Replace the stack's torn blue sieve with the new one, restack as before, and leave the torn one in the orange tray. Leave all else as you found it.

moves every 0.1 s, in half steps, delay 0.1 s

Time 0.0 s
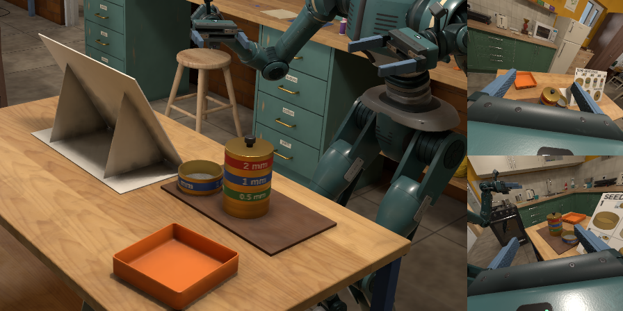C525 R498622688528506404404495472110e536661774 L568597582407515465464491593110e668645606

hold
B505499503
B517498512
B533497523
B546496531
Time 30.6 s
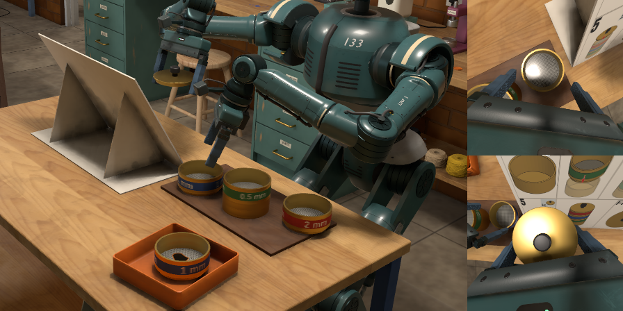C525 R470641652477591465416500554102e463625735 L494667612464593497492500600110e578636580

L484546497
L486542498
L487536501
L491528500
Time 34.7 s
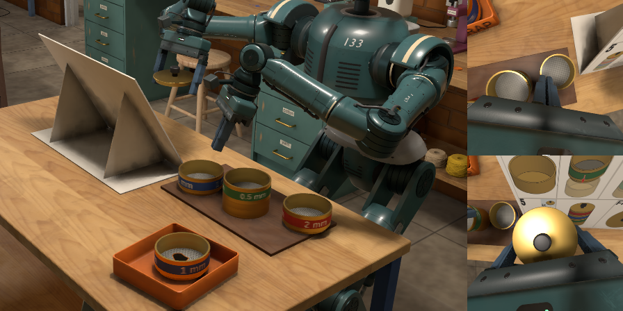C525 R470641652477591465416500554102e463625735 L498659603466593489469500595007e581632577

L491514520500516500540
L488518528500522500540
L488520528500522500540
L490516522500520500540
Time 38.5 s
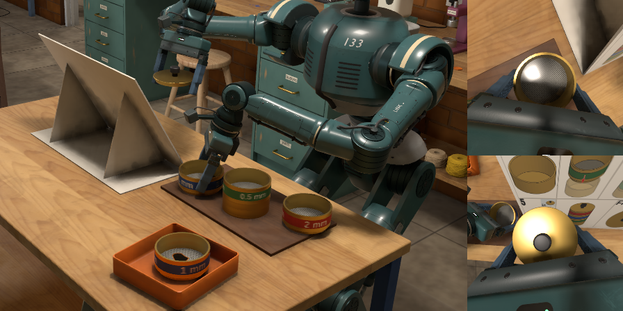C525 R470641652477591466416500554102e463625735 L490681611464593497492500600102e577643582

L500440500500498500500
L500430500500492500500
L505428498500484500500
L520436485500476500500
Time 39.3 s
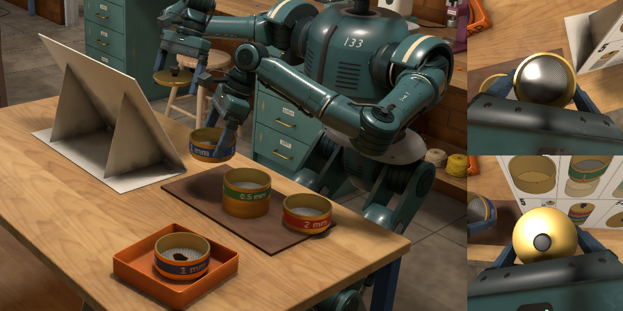C525 R470641652478591465416500554102e463625735 L497658604465593489470500595102e580632578

L564504449501480498500
L551508457501482498500
L541510466500486500500
L530512476500492500500
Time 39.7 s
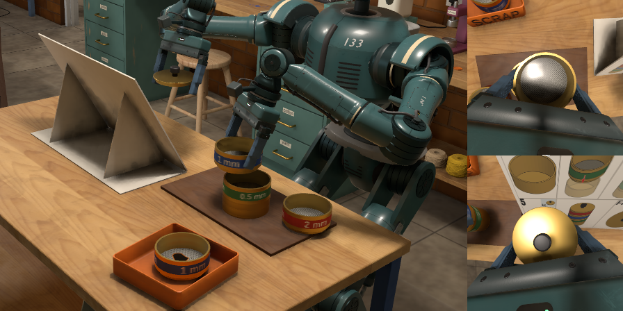C525 R470641652478591465416500554102e463625735 L511659593468593484455500589102e593633572

L517510486
L508506492
hold
hold
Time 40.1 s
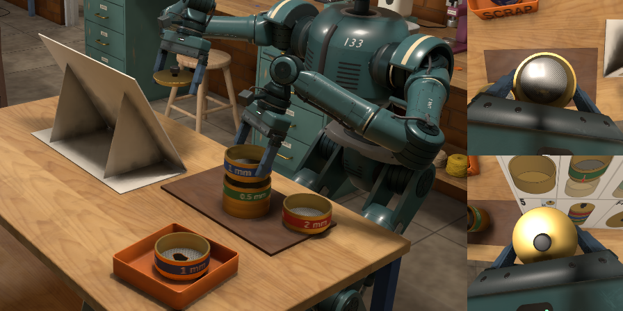C525 R470641652477591466416500554102e463625735 L515661589468593483452500588102e598634571

hold
L499506502
L499512502
L500516500
L500516500
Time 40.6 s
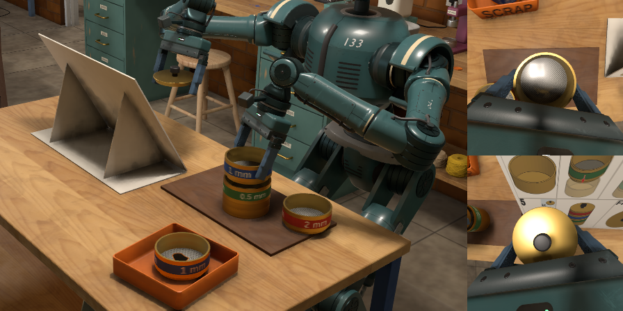C525 R470641652477591466416500554102e463625735 L515662589468593483452500588102e598635571

L500514500
L500512500
L500508500
hold
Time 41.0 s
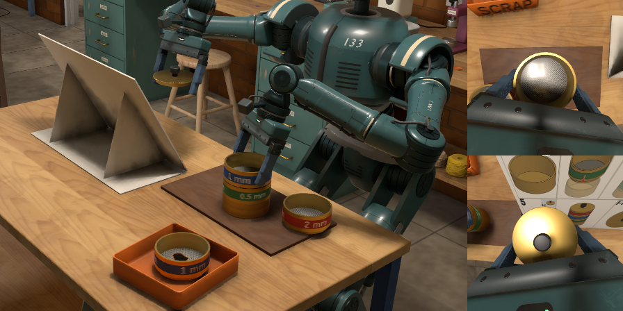C525 R470641652477591465416500554102e463625735 L515666589468593483452500588102e599637571

hold
L500504500500500500510
hold
hold
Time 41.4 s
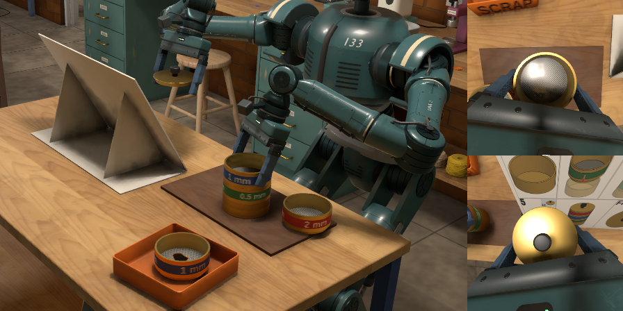C525 R470641652477591465416500554102e463625735 L515666589469593482452500588110e599637571

hold
L500490500
L500478500
L500458500
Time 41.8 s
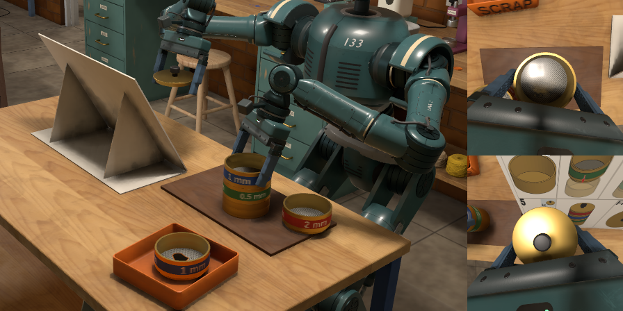C525 R470641652477591466416500554102e463625735 L515665589468593483452500588110e599636571

L500440500
L522444494499500502500
L560468482
L589492471499500502500
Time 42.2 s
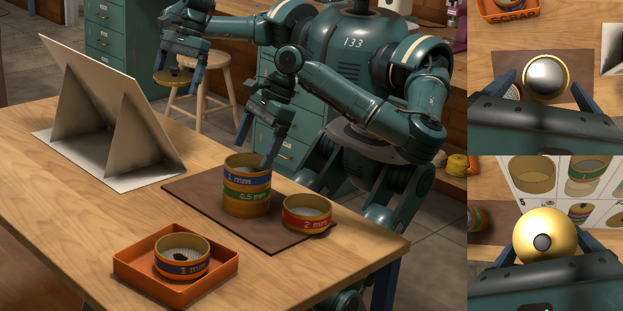C525 R470641652478591465416500554102e463625735 L519654588468593482452500588110e599632570

L601504468498500504500
L600518470
L593530473499500502500
L576538476
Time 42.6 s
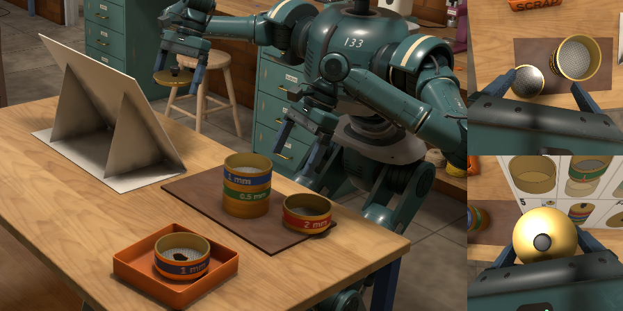C525 R470641652478591465416500554102e463625735 L540656581465592481452500588110e622632568

L556544483499500502500
L535542489
L520532494
L511520496
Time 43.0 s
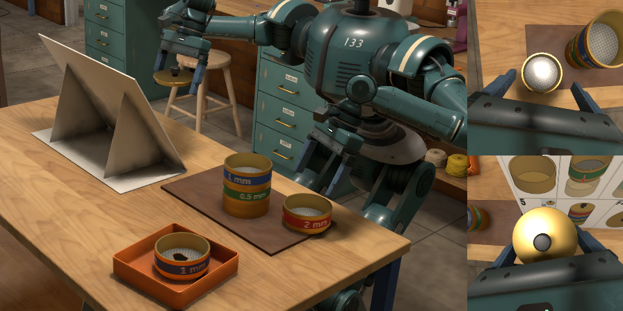C525 R470641652478591465416500554102e463625735 L551665578464591481452500588110e640633571

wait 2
L500500500
hold
L498506499
L496514498
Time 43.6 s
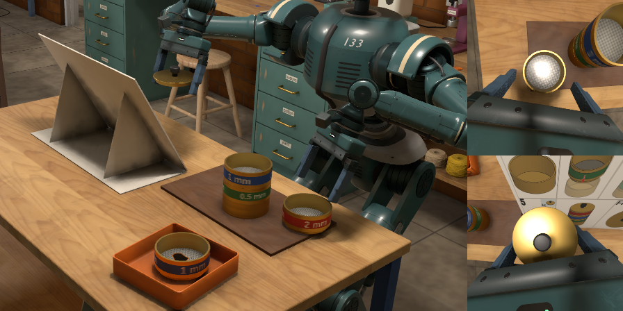C525 R470641652477591466416500554102e463625735 L552667578464591481452500588110e643633572

L492526494
L488534493
L488538493
L487538494
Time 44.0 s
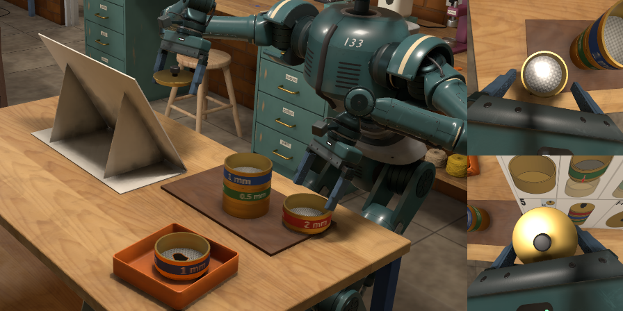C525 R470641652477591465416500554102e463625735 L550672576464592481452500588110e642635572

L489534495
L491528496
L495522496
L499518497
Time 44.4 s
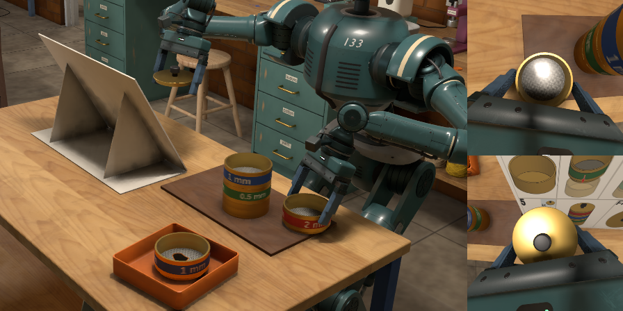C525 R470641652477591465416500554102e463625735 L548679575464592481452500588110e640638572

L500512500
hold
hold
L500500500500500500460
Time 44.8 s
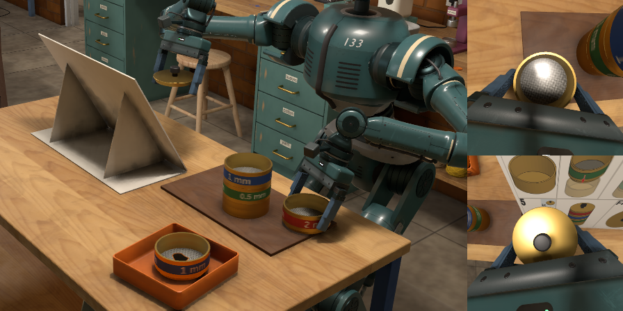C525 R470641652477591465416500554102e463625735 L547682575464591481452500588110e641639572

L500500500500500500460
L500500500500500500460
L500500500500500500490
L500500500500500500490
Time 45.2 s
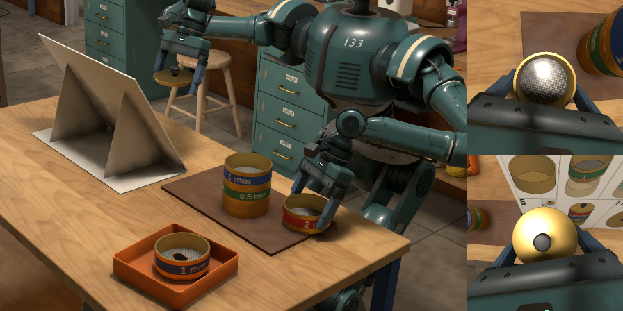C525 R470641652477591465416500554102e463625735 L547682575464591481452500588103e641639572

L500500500500500500490
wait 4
L500486500
L500470500
L500450500
L500436500
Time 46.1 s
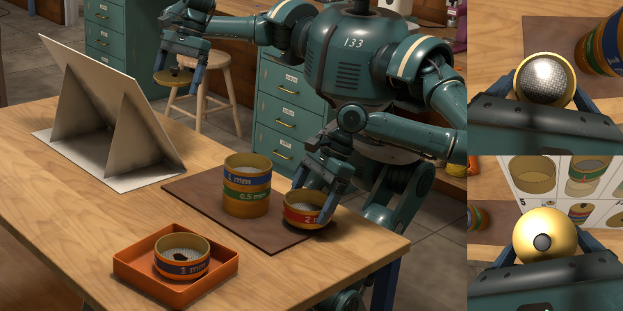C525 R470641652477591466416500554102e463625735 L547678575464592481452500588103e640638572

L500420500
L497412503
L483410508e461472485
L465418515
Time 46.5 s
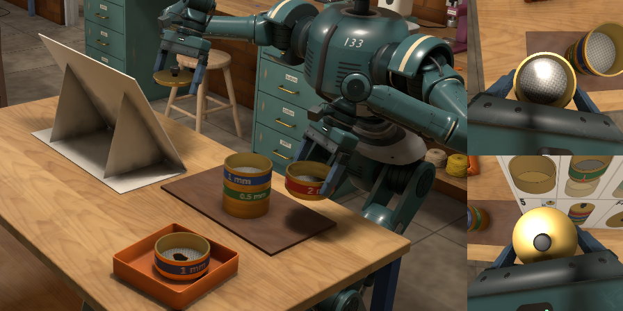C525 R470641652477591466416500554102e463625735 L547660575464591481452499588103e637634571

L438440527
L414468537
L409490539
L415500535
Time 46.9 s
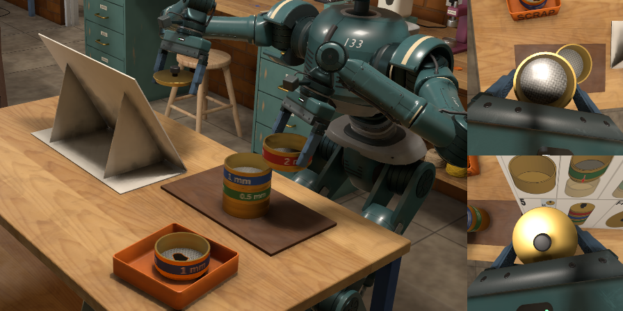C525 R470641652477591466416500554102e463625735 L532649582465592481452500588103e618630568

L430506531
L443508525
L461510516
L476510509
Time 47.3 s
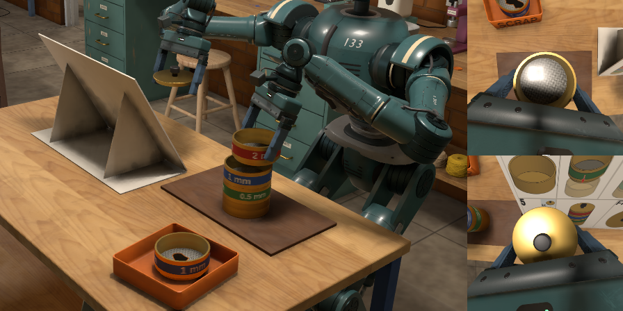C525 R470641652477591466416500554102e463625735 L518651588465592481452500588103e601630570

L489508506
hold
hold
hold
L501506498
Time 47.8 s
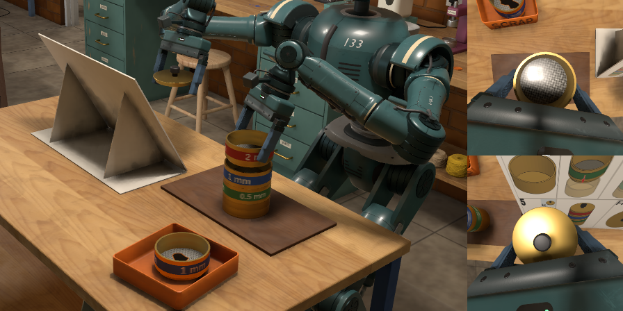C525 R470641652477591465416500554102e463625735 L515652589464591481452500588103e598631570

L501512498
L501516498
L500516500
L500516500
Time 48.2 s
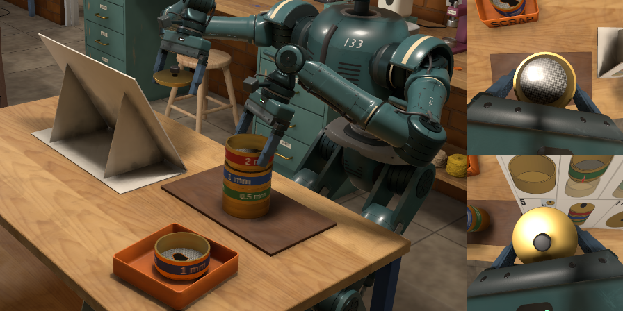C525 R470641652477591466416500554102e463625735 L515655588464591481452500588103e598632570

L500514500
hold
hold
hold
L500504500500500500510
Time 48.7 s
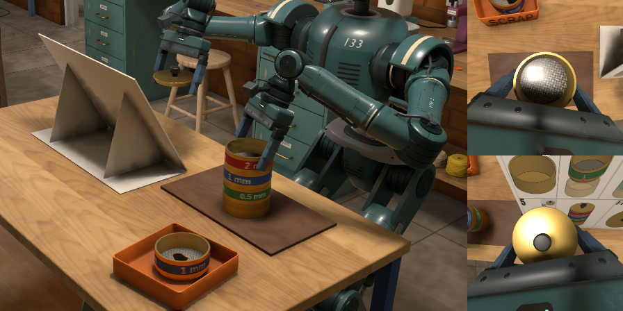C525 R470641652477591465416500554102e463625735 L515657589464591481452500588103e599633570

hold
hold
hold
R505500493500498500500 L500492500
R513500484500496500500 L500480500
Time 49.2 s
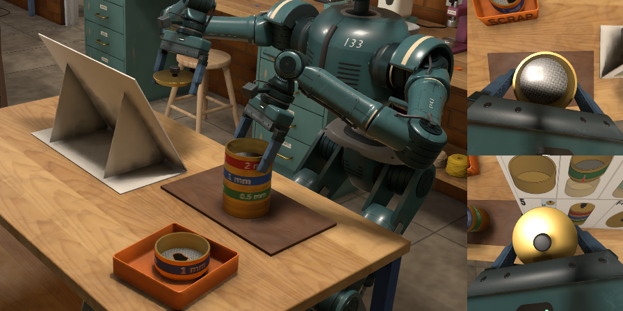C525 R470641652477591466416500554102e463625735 L515657589464591481452500588110e599634570

R527500468500494500500 L500462500
R541500450500488500500 L502444501
R555502434500484500500 L508432497500492500500e494452498
R567502422500482500500 L520424489501482498500
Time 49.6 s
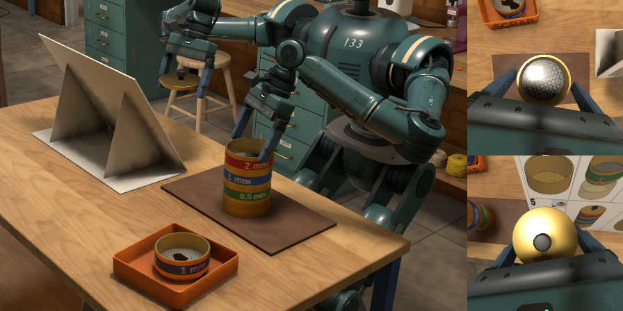C525 R475641645479591465413500550102e463625728 L516650589464591481452500588110e597630570

R571502417498482499500 L544436473501476498500e536428492
R572502414498480499500 L570462459501476498500e578434486
R572502414497478501500 L588480449501476498500e593464488
R572502414499480502500 L592490449503478499500e588494493
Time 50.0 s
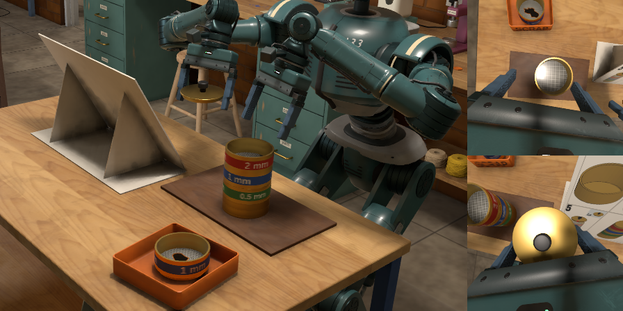C525 R490642627485591462407500537102e466623708 L525637583469592475439500579110e605616569

R568502418500482500500 L592492449503478499500e589504497
R564502423498482499500 L592490449501476498500e586500503
R555506434498484499500 L589490451501478498500
R545506446498488499500 L580492456501480498500
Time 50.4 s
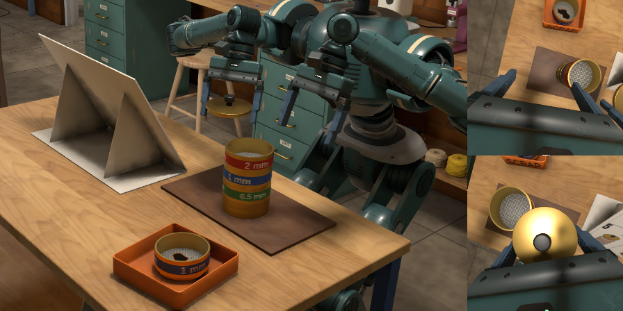C525 R505643609490591461403500523102e474622690 L545634572474592472426499567110e625615568

R540508454 L571494461501482498500
R533512460 L558494466501486498500
R528512466 L543496475501488498500
R520510474500498500500 L530498482501492498500
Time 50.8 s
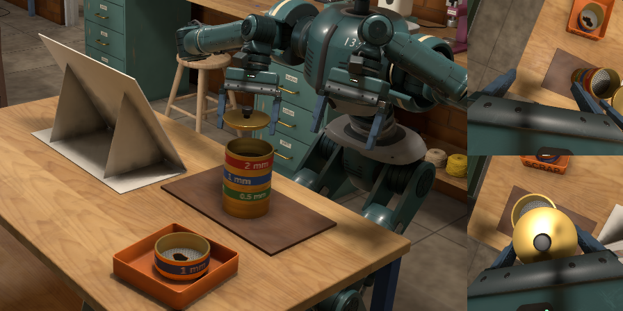C525 R514645599493591460402500518102e481621680 L560633563478593469418500557110e639616570

R513506486 L517498490500496500500
R505502493
hold
hold
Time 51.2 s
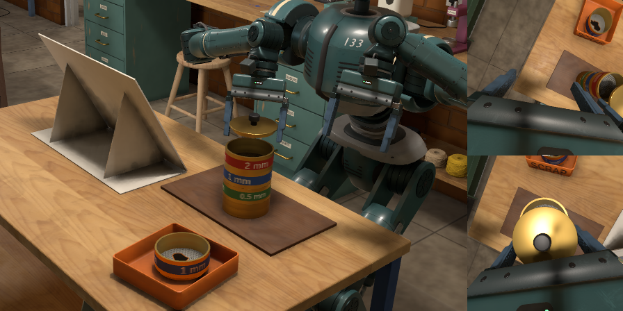C525 R517646595493591460401500517102e484621677 L565632560480593469416500554110e642617571

L500500500
R500500500500500500507
R498502495
R498504490
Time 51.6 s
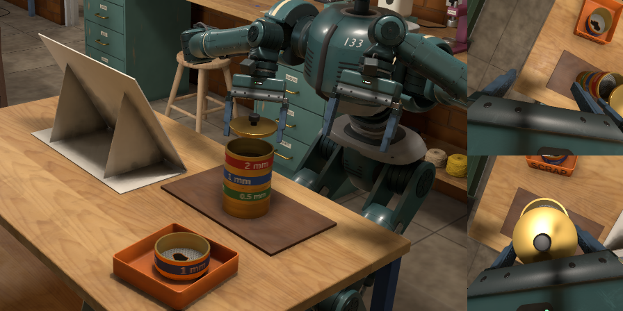C525 R517646594493591460401500517102e484621677 L565632561480593469416500554110e642617571

R498504488
R498502490
R496502489
R498504490
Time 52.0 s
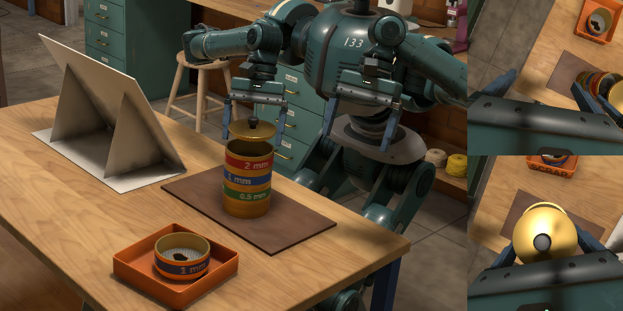C525 R516647592493591460401500517102e485622676 L565632561480593469416500554110e642617571

R498504490
R498506490
R499508493
R500510496
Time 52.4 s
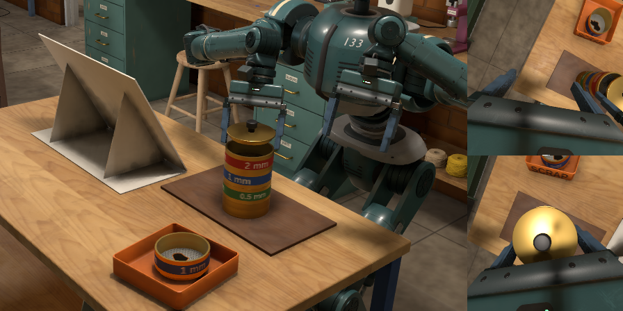C525 R516649590493591460401500517102e486622675 L565632561480593469416500554110e642617571

R500508496
R498510495
R498510495
R500510496
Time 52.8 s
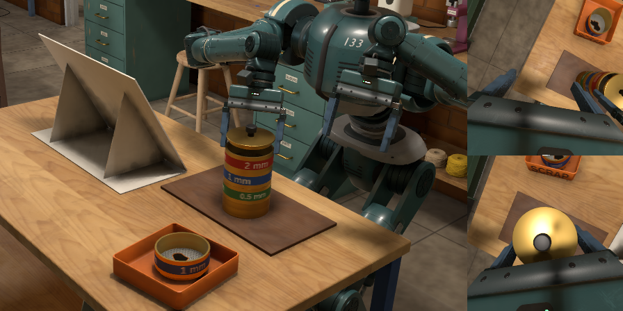C525 R515651589493591460401500517102e486623675 L565632561480593469416500554110e642617571

R501510494
R500510496
R499510497
R499510497
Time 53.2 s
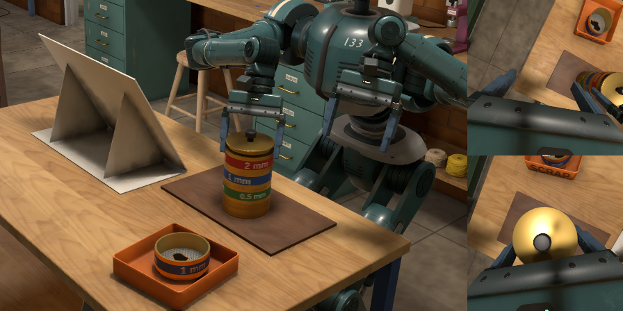C525 R515653588493591460401500517102e486624674 L565632560480593469416500554110e642617571

R501510498
R500510500
R500510500
R500508500
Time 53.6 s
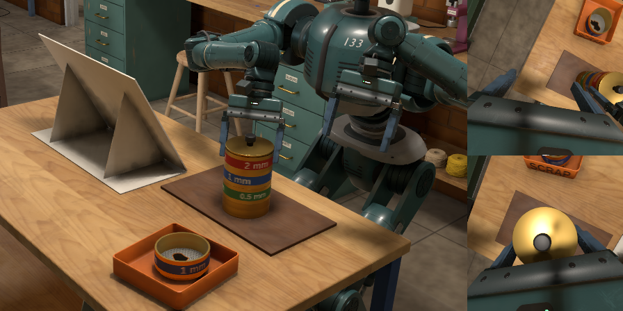C525 R515655588493591460401500517102e486625674 L565632561480593469416500554110e642617571

hold
hold
R500504500500500500510
hold
hold
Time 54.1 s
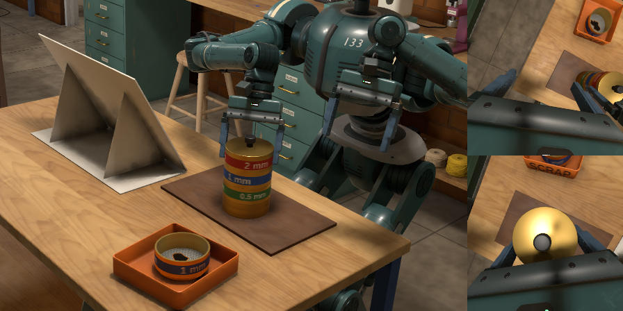C525 R515656587493591459401500517106e486626674 L565632561480593469416500554110e642617571

hold
R500494500
R500484500
R500468500
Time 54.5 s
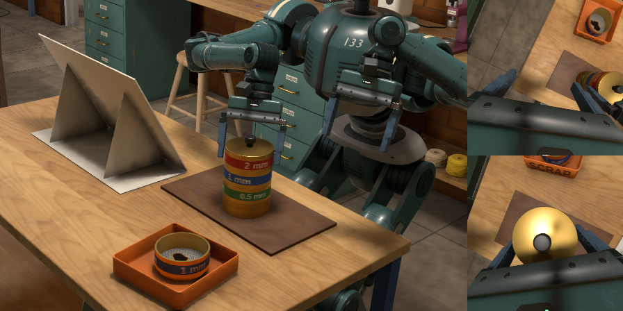C525 R515655587493591460401500517110e486626674 L565632561480593469416500554110e642617571

R500450500
R501436507
R504430517502500501500
R507436540504502500500
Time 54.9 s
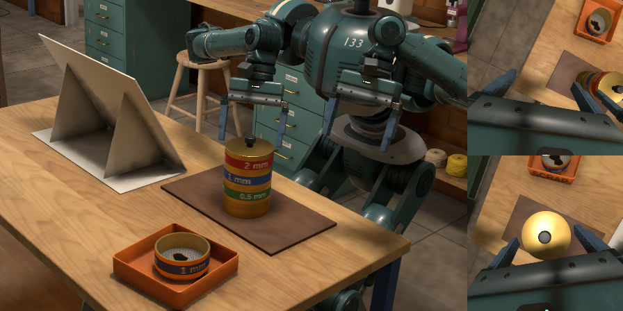C525 R516644589493591460401500517110e487620674 L565632560480593469416500554110e642617571

R511454566
R511470579503500499500
R512480577
R511484566503500499500e473480536
